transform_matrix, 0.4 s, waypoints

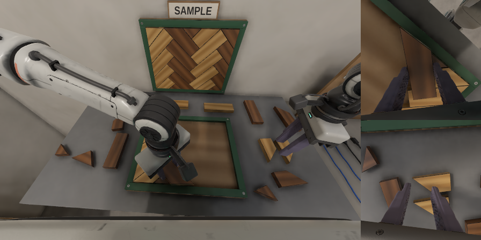R 349 -346 103, 0 0 -100, 97 -26 0, 40. L 282 37 74, 0 0 -100, -71 71 0, 48. Base. Head 0 52. Camera 146 0 499, 62 0 -78, 0 -100 0
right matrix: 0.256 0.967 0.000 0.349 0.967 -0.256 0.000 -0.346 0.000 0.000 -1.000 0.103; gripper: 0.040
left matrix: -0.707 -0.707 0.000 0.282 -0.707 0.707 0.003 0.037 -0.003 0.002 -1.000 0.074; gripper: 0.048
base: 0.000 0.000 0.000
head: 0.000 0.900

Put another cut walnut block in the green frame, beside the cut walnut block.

right matrix: 0.256 0.967 0.000 0.349 0.967 -0.256 0.000 -0.345 0.000 0.000 -1.000 0.103
left matrix: -0.707 -0.707 0.001 0.282 -0.707 0.707 0.002 0.037 -0.002 0.000 -1.000 0.074; gripper: 0.039
base: 0.007 0.000 -0.053
head: -0.001 0.899
